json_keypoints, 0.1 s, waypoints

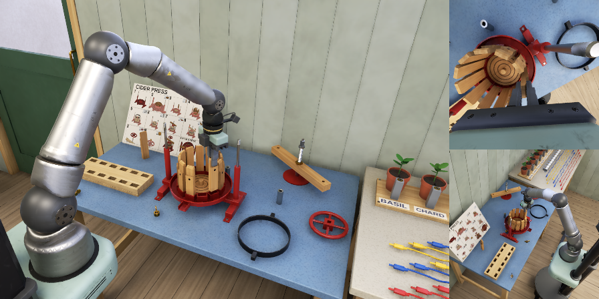R 532 -185 207, 0 0 -100, -49 -87 0, 9. Base. Camera -348 -600 832, 79 33 -51, 40 -92 2
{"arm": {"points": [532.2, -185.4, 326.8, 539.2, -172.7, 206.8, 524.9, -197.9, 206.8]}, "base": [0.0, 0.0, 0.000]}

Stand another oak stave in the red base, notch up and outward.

{"arm": {"points": [531.6, -184.9, 325.9, 536.3, -176.0, 205.9, 526.4, -193.4, 205.9]}, "base": [0.0, 0.6, 0.000]}
